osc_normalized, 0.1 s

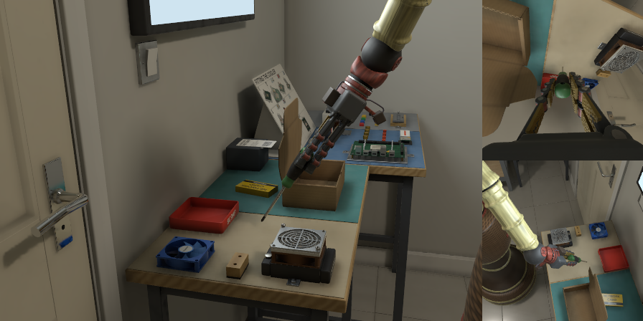R 590 -206 164, 46 34 -82, -59 81 0, 31. Camera 104 754 506, 54 -78 -30, -83 -56 -3

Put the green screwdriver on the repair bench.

[-0.035, -0.026, -0.059, -0.038, 0.050, -0.002, 0.71]
